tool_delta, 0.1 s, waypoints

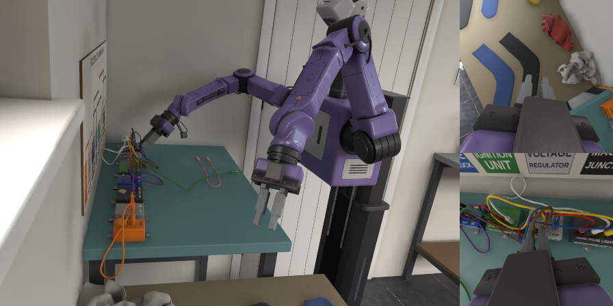R -276 445 1372, -60 72 -35, -51 -1 86, 10. L 109 356 679, -20 84 -51, -93 1 38, 20. Base. Camera 1349, 3 31 95, 99 -11 0

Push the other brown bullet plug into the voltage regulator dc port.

R498500503500500500490 L500500500500500501500 B500500500
